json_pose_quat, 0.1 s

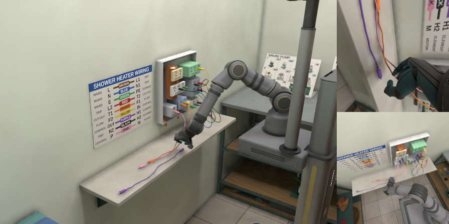R 446 237 47, 10 -58 -81, 99 17 0, 7, tips 14 26 91, 15 54 91, 5 36 62. Base. Camera -478 1497 835, 59 -72 -37, -77 -63 1
{"arm": {"position": [0.446, 0.237, 0.047], "rotation": [0.238, 0.613, 0.727, -0.199], "gripper": 0.007, "thumb": [0.014, 0.026, 0.091], "index": [0.015, 0.054, 0.091], "middle": [0.005, 0.036, 0.062]}, "base": [0.000, 0.000, 0.000]}

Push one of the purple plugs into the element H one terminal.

{"arm": {"position": [0.446, 0.238, 0.029], "rotation": [0.231, 0.638, 0.705, -0.207], "gripper": 0.012, "thumb": [0.014, 0.022, 0.091], "index": [0.015, 0.057, 0.091]}}
